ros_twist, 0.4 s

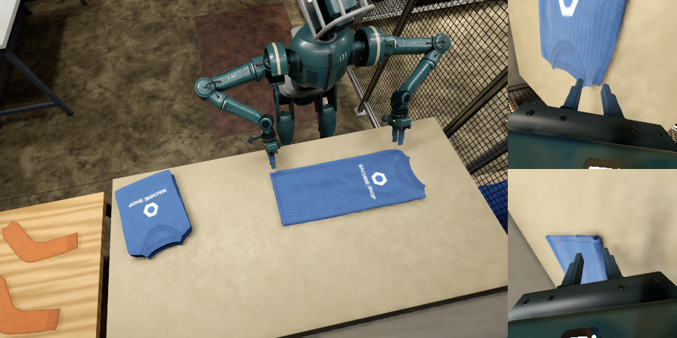R 400 -298 864, 62 0 -79, -79 -1 -62, 35. L 401 319 862, 62 1 -78, -78 -1 -62, 34. Base. Camera 977 -443 2015, -44 4 -90, 19 98 -5

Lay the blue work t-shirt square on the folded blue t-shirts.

right_twist: {linear: {x: -0.004, y: -0.002, z: 0.079}, angular: {x: 0.00, y: 0.31, z: 0.00}}
right_gripper: {position: 0.042}
left_twist: {linear: {x: -0.008, y: 0.001, z: 0.081}, angular: {x: 0.00, y: 0.31, z: -0.01}}
left_gripper: {position: 0.042}
cmd_vel: {linear: {x: 0.000, y: 0.000}, angular: {z: 0.000}}
